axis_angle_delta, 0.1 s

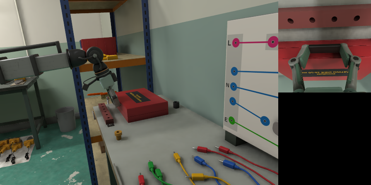R 764 -52 50, 28 -1 -96, 1 100 -1, 66. Camera 611 -871 310, 30 92 -26, 94 -33 -8

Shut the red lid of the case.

position: 0.0 0.0 0.0; rotation: 0.00 1.00 -0.06 0.1; gripper: 7.6
